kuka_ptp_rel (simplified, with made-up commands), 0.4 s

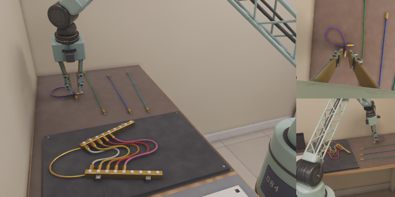R joints 40 47 82 -13 45 62, 721 -641 58, -1 -20 -98, -100 4 0, 25. Torso joints 7. Base. Camera 751 384 547, -31 -82 -48, -94 34 2

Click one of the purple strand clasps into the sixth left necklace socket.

PTP_REL {A1 -0.21, A2 1.29, A3 1.14, A4 -3.01, A5 -2.91, A6 2.98}
